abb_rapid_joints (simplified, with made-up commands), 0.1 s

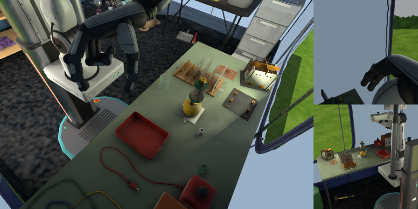R joints -7 -4 109 -100 126 116, 466 -192 400, 30 -58 -76, -76 -63 18, 77, tips 21 11 177, 34 109 178, 9 109 178, -14 57 94, -30 56 85. Torso joints 479. Base. Camera 697 -363 684, -27 54 -80, 84 54 7
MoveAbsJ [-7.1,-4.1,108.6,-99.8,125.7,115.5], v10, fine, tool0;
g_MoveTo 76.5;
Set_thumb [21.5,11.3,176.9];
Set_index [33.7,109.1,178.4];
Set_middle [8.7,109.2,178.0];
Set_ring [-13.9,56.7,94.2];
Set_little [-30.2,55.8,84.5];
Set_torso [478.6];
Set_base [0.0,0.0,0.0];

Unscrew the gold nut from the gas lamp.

MoveAbsJ [-10.8,-2.3,104.3,-97.0,125.2,108.1], v300, fine, tool0;
g_MoveTo 56.5;
Set_thumb [21.5,22.3,176.9];
Set_index [33.7,98.1,178.4];
Set_middle [8.7,98.2,178.0];
Set_ring [-14.0,56.8,94.5];
Set_little [-29.9,55.9,84.6];
